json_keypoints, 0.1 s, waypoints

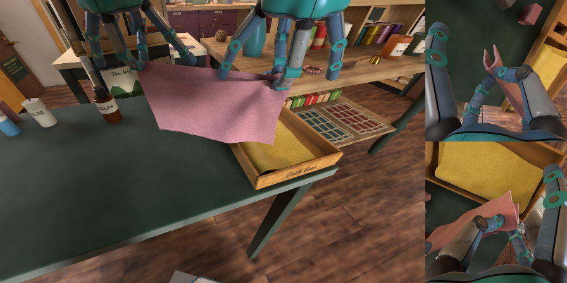R 407 -17 160, 23 0 -97, -96 -15 -23, 1, tips 0 7 119, 76 0 122, 0 22 121, -76 0 122. L 413 199 158, 23 0 -97, 96 15 23, 1, tips 0 5 120, 75 0 122, 0 -10 119, -84 0 118. Base. Head 13 43. Camera 157 18 248, 71 16 -69, 23 -97 0
{"right": {"points": [378.6, -18.0, 276.3, 416.8, -15.9, 162.0, 396.3, -19.0, 157.1], "thumb": [0.0, 7.3, 119.0], "index": [75.5, 0.0, 122.1], "middle": [0.0, 22.1, 120.6], "ring": [-75.5, 0.0, 121.5]}, "left": {"points": [385.6, 198.3, 275.1, 423.5, 200.2, 160.7, 402.9, 197.0, 155.9], "thumb": [0.0, 5.0, 120.3], "index": [75.4, 0.0, 121.6], "middle": [0.0, -9.8, 118.8], "ring": [-83.7, 0.0, 118.4]}, "base": [0.0, 0.0, 0.000], "head": [0.228, 0.759]}

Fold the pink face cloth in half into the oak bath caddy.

{"right": {"points": [368.7, -40.1, 282.3, 415.3, -48.5, 171.5, 396.3, -47.7, 165.3], "thumb": [0.0, 25.9, 102.5], "index": [75.8, 0.0, 121.9], "middle": [0.0, -7.6, 102.2], "ring": [-76.1, 0.0, 121.3]}, "left": {"points": [417.1, 172.1, 281.8, 464.2, 163.6, 171.3, 445.2, 164.3, 165.0], "thumb": [0.0, -14.0, 105.6], "index": [75.5, 0.0, 121.6], "middle": [0.0, 16.0, 99.3], "ring": [-84.6, 0.0, 118.1]}, "base": [-0.5, 0.0, 0.000], "head": [0.232, 0.757]}
